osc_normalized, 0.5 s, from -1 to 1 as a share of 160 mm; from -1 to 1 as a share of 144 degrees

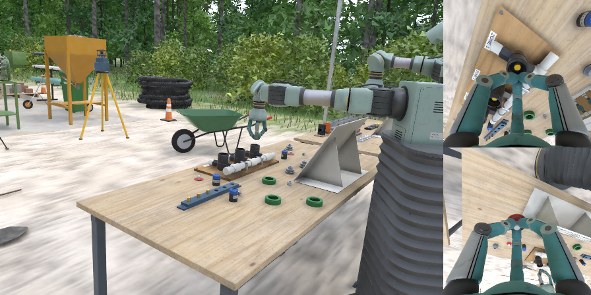R 510 114 292, 0 0 -100, -78 63 0, 6, tips 0 -12 145, 10 5 146, -10 5 146. L 415 660 123, 1 2 -100, 54 -84 -1, 1, tips 0 11 142, 6 -3 141, -7 -3 141. Base. Camera -1298 616 484, 96 12 -24, 14 -99 6

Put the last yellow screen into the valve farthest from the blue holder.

[0.000, 0.000, 0.000, 0.000, 0.000, 0.000, 1.00, 0.000, 0.000, 0.000, 0.000, 0.000, 0.000, 0.000, 0.000, 0.000, 0.002, 0.002, 0.299, -0.006, 0.003, 0.000, 0.65, 0.000, 0.036, 0.017, 0.044, -0.027, 0.026, -0.047, -0.028, 0.025, 0.000, 0.000, 0.000]
